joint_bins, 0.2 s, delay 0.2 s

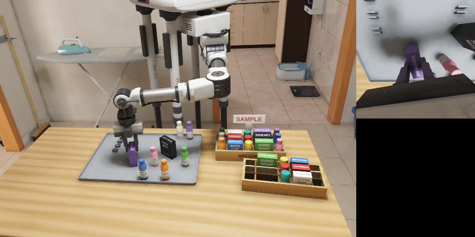R joints 30 89 92 91 92 88 86, 383 -539 75, 1 -1 -100, 46 89 0, 28. Torso joints 681. Base. Camera 1364 -864 759, -76 43 -49, 53 85 -7

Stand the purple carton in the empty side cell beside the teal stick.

122 138 119 131 118 137 125 46 128 128 128 128
